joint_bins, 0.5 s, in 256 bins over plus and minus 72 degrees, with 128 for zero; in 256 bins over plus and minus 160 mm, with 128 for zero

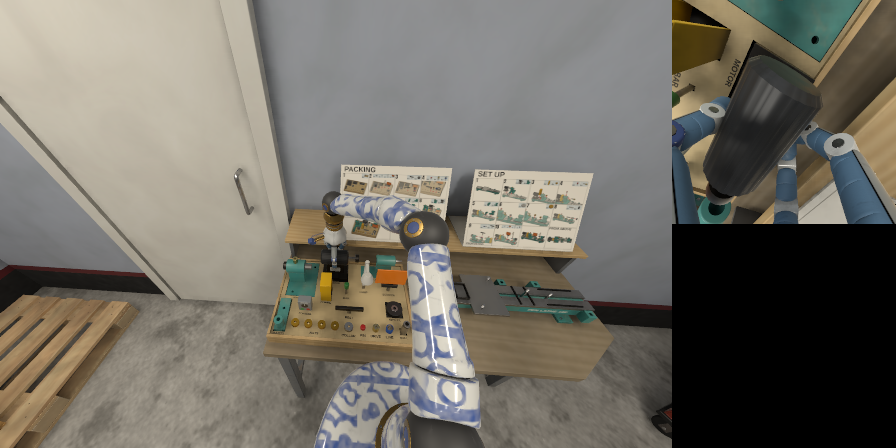R joints 6 61 50 72 -48 67 47, 605 199 132, 2 -2 -100, 100 1 2, 33, tips 0 -57 146, 5 7 146, -4 6 147. Torso joints 581. Base. Head 4 42. Camera 25 157 812, 74 5 -67, 7 -100 0

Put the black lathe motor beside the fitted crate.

128 128 128 130 128 127 129 75 128 128 128 128 128 128 128 128 128 128 128 128 128 128 128
